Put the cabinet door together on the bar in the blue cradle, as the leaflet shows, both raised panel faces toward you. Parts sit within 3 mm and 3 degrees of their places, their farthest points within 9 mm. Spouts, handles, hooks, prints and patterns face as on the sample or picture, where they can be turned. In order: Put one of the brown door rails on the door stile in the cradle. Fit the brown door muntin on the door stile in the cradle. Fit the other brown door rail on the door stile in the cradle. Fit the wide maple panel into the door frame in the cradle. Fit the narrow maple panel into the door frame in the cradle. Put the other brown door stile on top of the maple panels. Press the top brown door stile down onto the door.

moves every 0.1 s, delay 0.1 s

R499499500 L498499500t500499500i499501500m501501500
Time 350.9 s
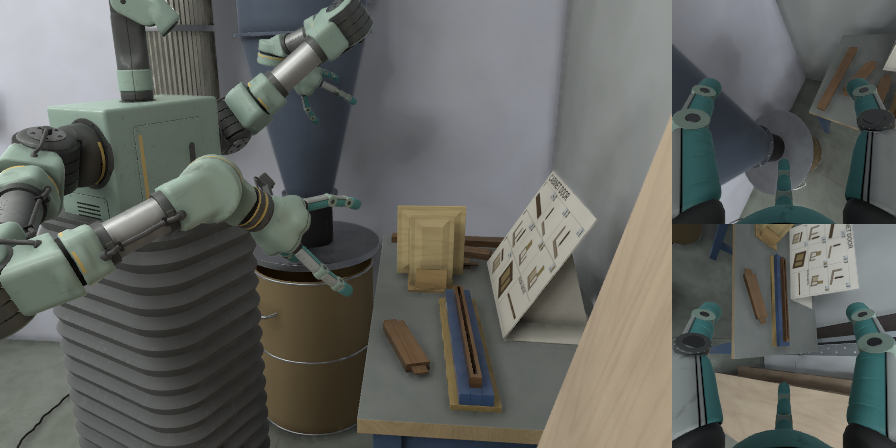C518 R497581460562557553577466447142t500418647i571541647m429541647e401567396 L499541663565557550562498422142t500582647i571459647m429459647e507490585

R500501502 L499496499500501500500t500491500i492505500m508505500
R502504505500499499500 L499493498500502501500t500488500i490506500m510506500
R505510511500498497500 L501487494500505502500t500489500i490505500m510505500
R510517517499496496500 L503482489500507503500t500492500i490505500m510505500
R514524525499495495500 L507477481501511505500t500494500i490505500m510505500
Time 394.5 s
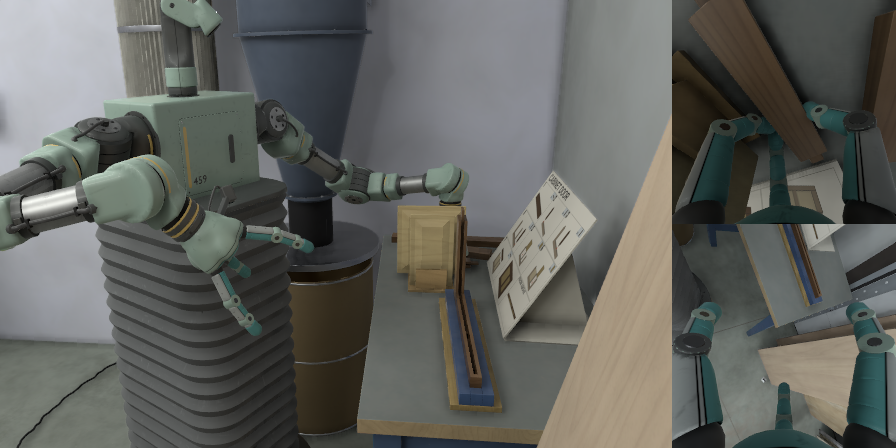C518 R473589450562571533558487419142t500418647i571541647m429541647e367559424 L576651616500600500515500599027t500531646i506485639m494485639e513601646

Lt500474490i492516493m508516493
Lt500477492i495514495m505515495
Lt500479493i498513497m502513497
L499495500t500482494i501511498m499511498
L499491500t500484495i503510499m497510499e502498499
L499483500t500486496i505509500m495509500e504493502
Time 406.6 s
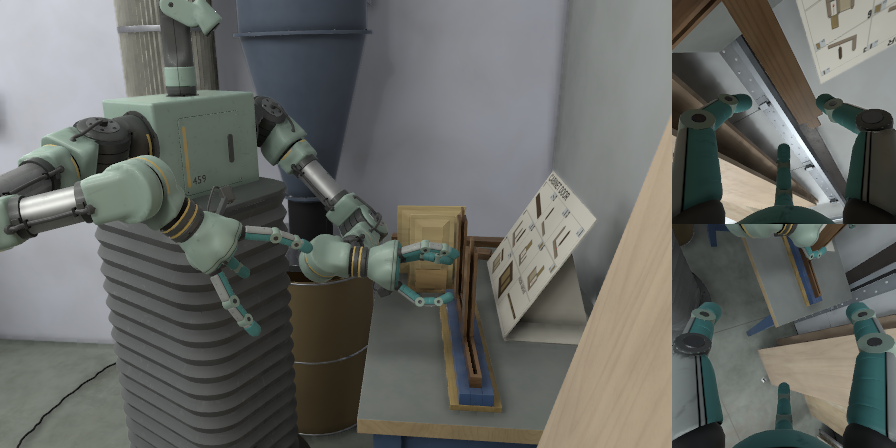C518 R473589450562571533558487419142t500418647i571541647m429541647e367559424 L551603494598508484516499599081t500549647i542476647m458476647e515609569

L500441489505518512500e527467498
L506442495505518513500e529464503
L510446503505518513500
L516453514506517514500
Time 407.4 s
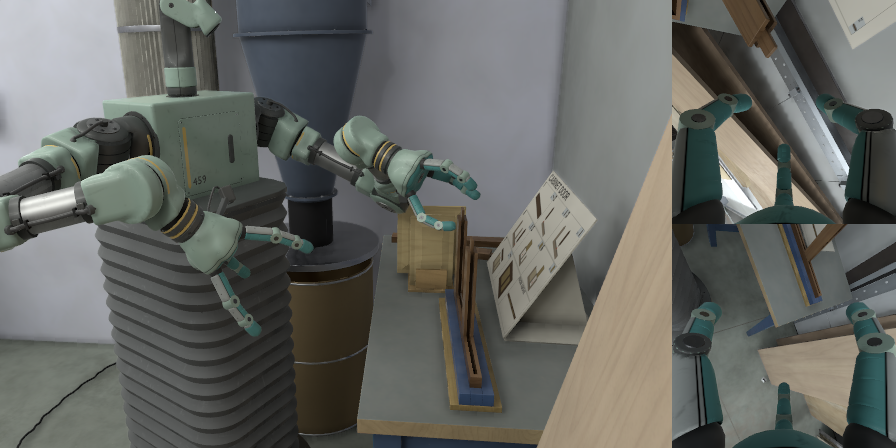C518 R473589450562571533558487419142t500418647i571541647m429541647e367559424 L560571499574545450557497582082t500549647i542476647m458476647e536585582

L531496558505506513500
L530501561505504512500
L529504562504503512500
L528506562504502511500
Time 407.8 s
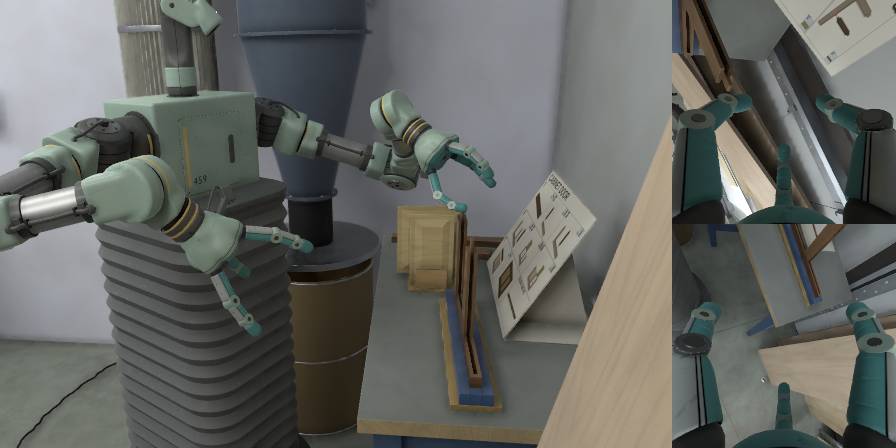C518 R473589450562571533558487419142t500418647i571541647m429541647e367559424 L570571517564557449562500579082t500549647i542476647m458476647e540579600

L527507563503501511500
L526507563503500511500
L525507564503499511500e487490548
L524507563504499511500e486490544
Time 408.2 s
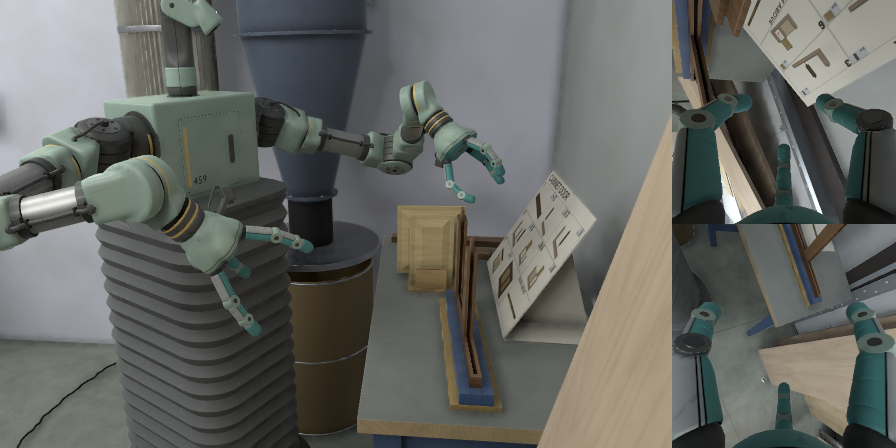C518 R473589450562571533558487419142t500418647i571541647m429541647e367559424 L582574542554569452562506578082t500549647i542476647m458476647e538573627

L522508563504499510500e486489538
L521508564504499510500e485488537
L519508565504498511500
L517509565504498511500
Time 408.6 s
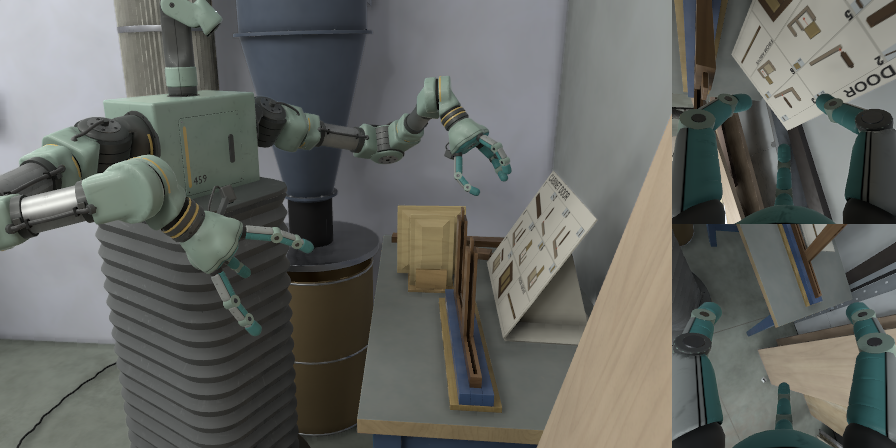C518 R473589450562571533558487419142t500418647i571541647m429541647e367559424 L591578564545578456560510579082t500549647i542476647m458476647e533569642

L515510565504498512500
L512514564505498512500
L510516564506497512500
L507521562507497512500
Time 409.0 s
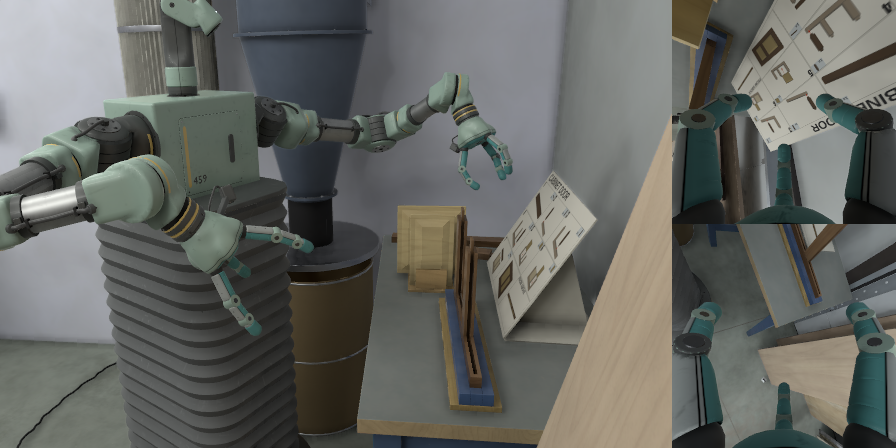C518 R473589450562571533558487419142t500418647i571541647m429541647e367559424 L596582585536585461557513581082t500549647i542476647m458476647e529564649

L505525560508497512500
L501531557508497511500
L498536554509497511500
L495542550510497511500
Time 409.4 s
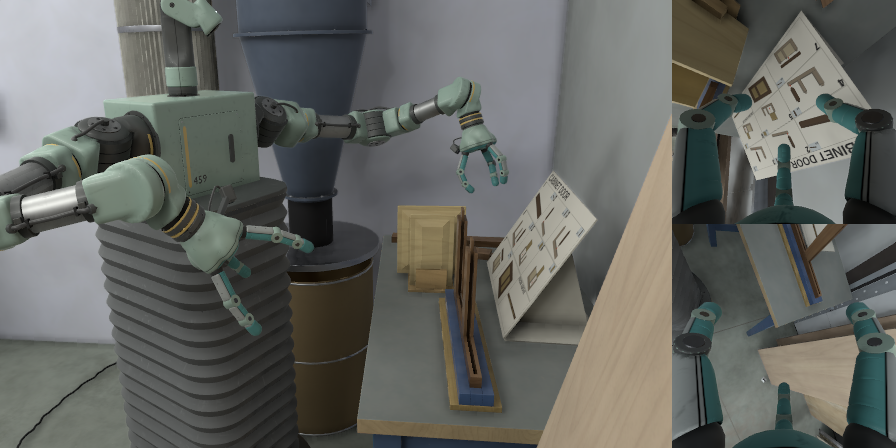C518 R473589450562571533558487419142t500418647i571541647m429541647e367559424 L598594608523593472552513585082t500549647i542476647m458476647e525560656

L493546545510497511500
L491549541510497510500
L490551538510497509500
L489554535511497509500e500519495
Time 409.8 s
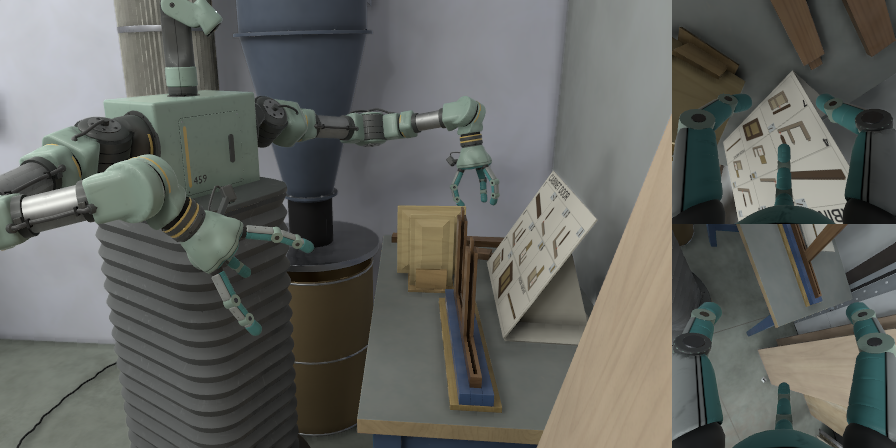C518 R473589450562571533558487419142t500418647i571541647m429541647e367559424 L597609623513598483548509587082t500549647i542476647m458476647e524562657

L489555532510497508500
L490554527509497507500
L491550523508498506500
L493542516506498504500
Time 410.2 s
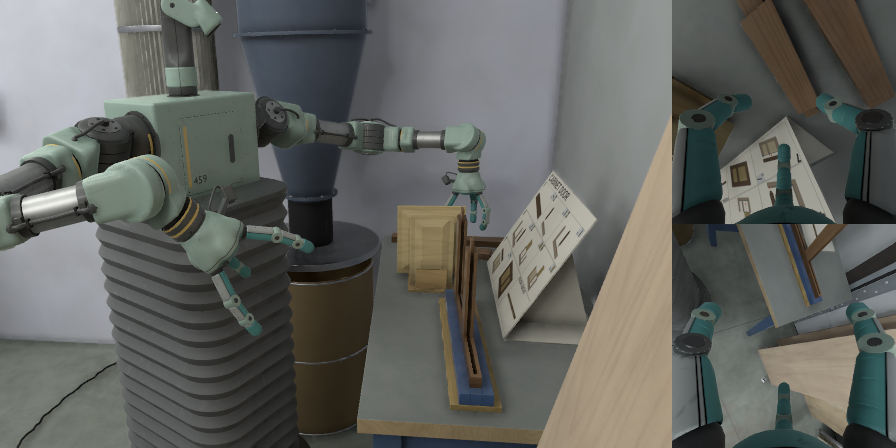C518 R473589450562571533558487419142t500418647i571541647m429541647e367559424 L594629634504600495544503590082t500549647i542476647m458476647e523568656

L495533510504499502500
L497522505502499501500
L497514502
hold
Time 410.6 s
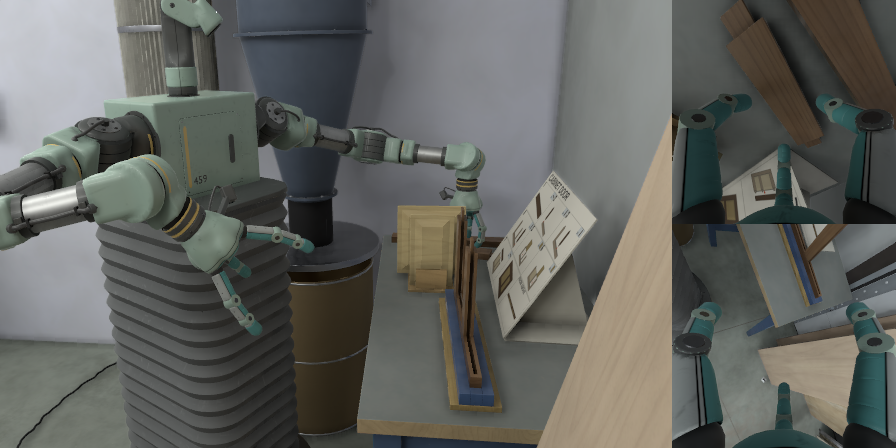C518 R473589450562571533558487419142t500418647i571541647m429541647e367559424 L592642638500600500543500590082t500549647i542476647m458476647e524575653

hold
hold
L499498500
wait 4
L498498498
hold
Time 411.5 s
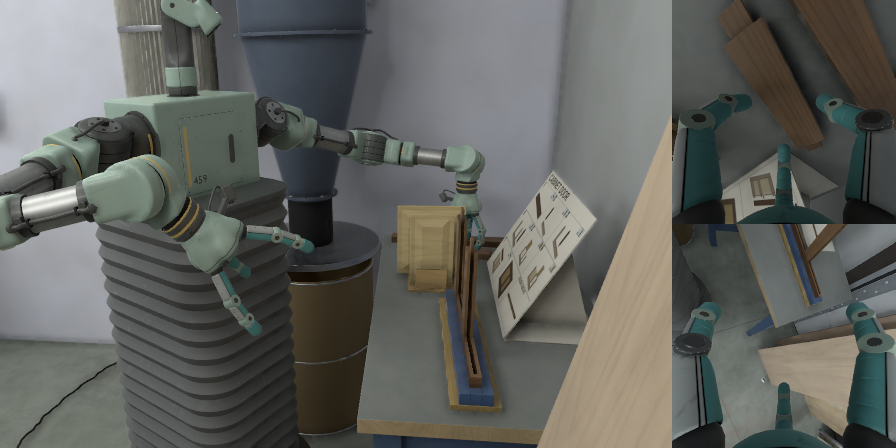C518 R473589450562571533558487419142t500418647i571541647m429541647e367559424 L592643638500600500542500591082t500549647i542476647m458476647e523575653

hold
L498498500
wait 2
L499502500
L500506500
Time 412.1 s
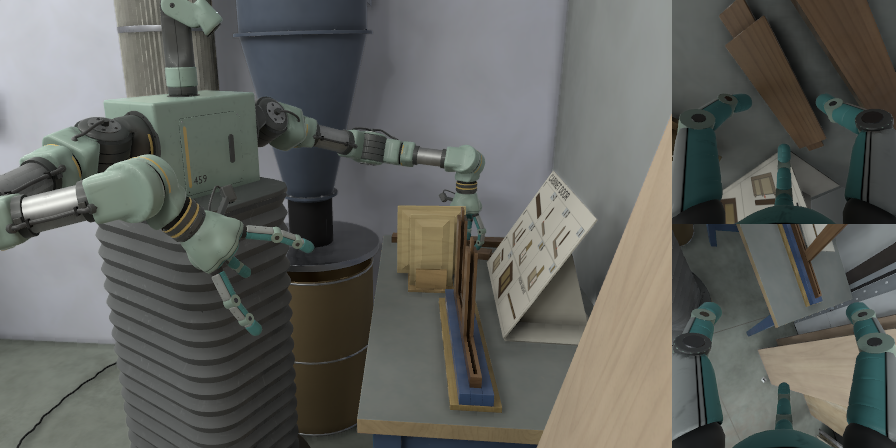C518 R473589450562571533558487419142t500418647i571541647m429541647e367559424 L592643638500600500543500591082t500549647i542476647m458476647e523575653

L501513499501501500500
L501517499
L500517499
L499512500
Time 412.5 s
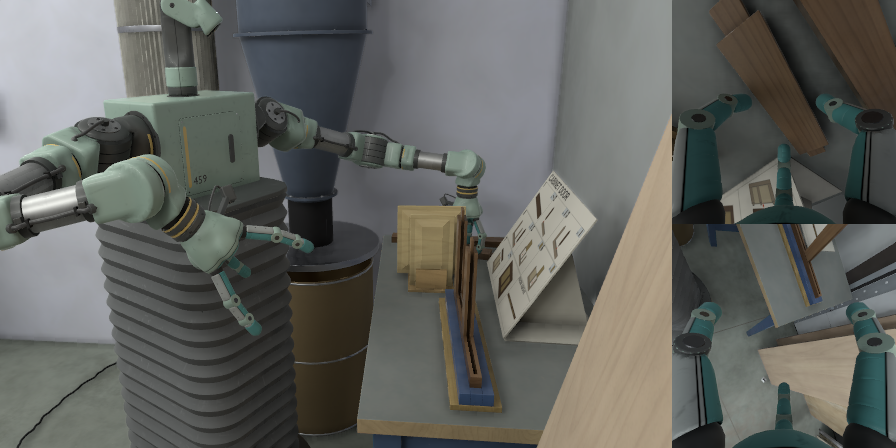C518 R473589450562571533558487419142t500418647i571541647m429541647e367559424 L593648638500600500543500590082t500549647i542476647m458476647e524578650

L498506500
hold
hold
hold
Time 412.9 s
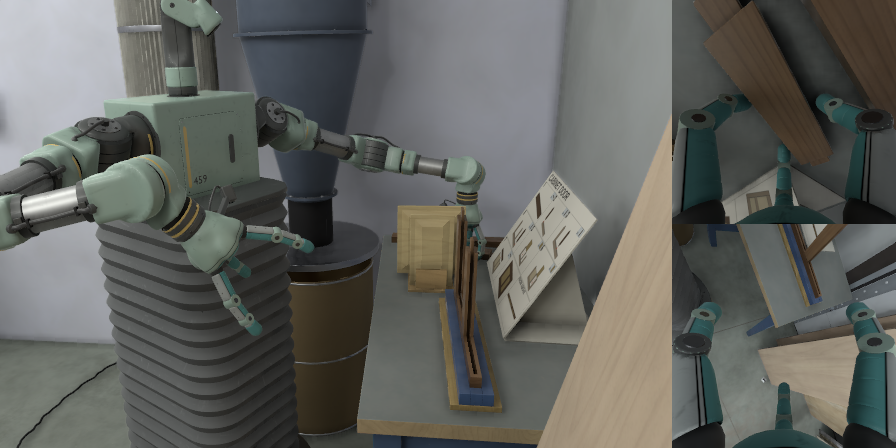C518 R473589450562571533558487419142t500418647i571541647m429541647e367559424 L593650638500600500543500590082t500549647i542476647m457476647e524579650

hold
Lt500492500i493504500m507504500
Lt500488500i490506500m510506500
Lt500488500i490506500m510506500
Lt500488500i489506500m511506500
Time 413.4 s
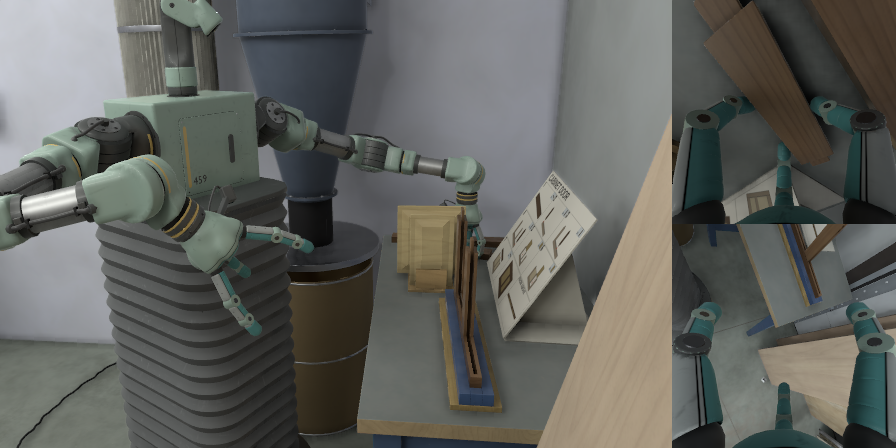C518 R473589450562571533558487419142t500418647i571541647m429541647e367559424 L593650638500600500543500590067t500541647i536479647m463479647e524579650

Lt500493498i493504498m507504498
Lt500481494i478514492m522513492
Lt500470487i466522481m534522482
Lt500466485i466525479m534524480
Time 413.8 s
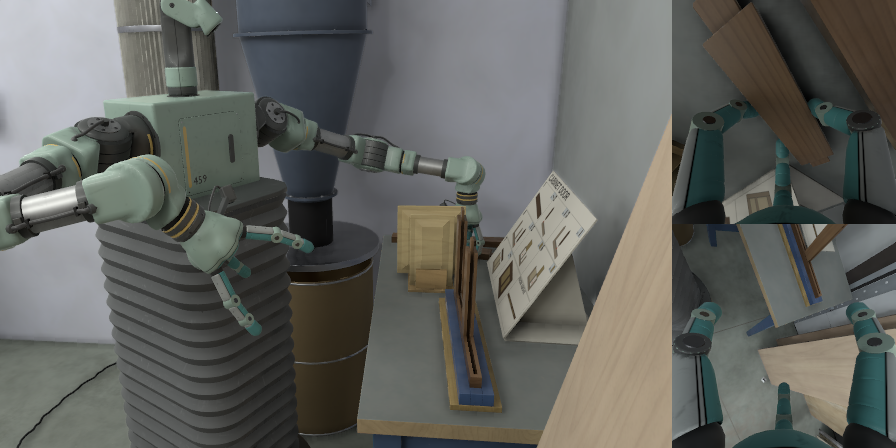C518 R473589450562571533558487419142t500418647i571541647m429541647e367559424 L593651638500600501543499590054t500538647i527480645m472480645e524579650

Lt500466485i475524484m524523485
Lt500467486i486524489m515523489
Li488525490m511524491
Li489525490m510524491
